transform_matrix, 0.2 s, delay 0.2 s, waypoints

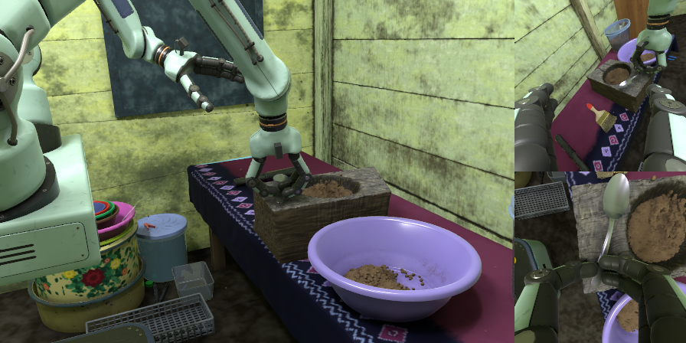R 592 68 157, 15 20 -97, 95 -29 9, 2, tips 0 -15 159, 15 7 158, -15 13 161. L 560 338 376, 67 -58 -47, -74 -58 -34, 152, tips 0 92 177, 15 -91 178, -15 -91 178. Camera 186 -807 519, 35 88 -30, 92 -38 -4
right matrix: 0.262 0.953 0.154 0.592 0.936 -0.290 0.202 0.068 0.237 0.091 -0.967 0.157; gripper: 0.002; thumb: 0.000 -0.015 0.159; index: 0.015 0.007 0.158; middle: -0.015 0.013 0.161
left matrix: 0.073 -0.736 0.673 0.560 -0.574 -0.582 -0.576 0.338 0.816 -0.344 -0.465 0.376; gripper: 0.152; thumb: 0.000 0.092 0.177; index: 0.015 -0.091 0.178; middle: -0.015 -0.091 0.178

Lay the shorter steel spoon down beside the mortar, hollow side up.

right matrix: 0.260 0.952 0.159 0.592 0.935 -0.289 0.204 0.068 0.240 0.096 -0.966 0.152; gripper: 0.001; thumb: 0.000 -0.011 0.157; index: 0.015 0.008 0.159; middle: -0.015 0.006 0.157
left matrix: 0.072 -0.736 0.673 0.559 -0.574 -0.583 -0.576 0.338 0.816 -0.344 -0.465 0.376
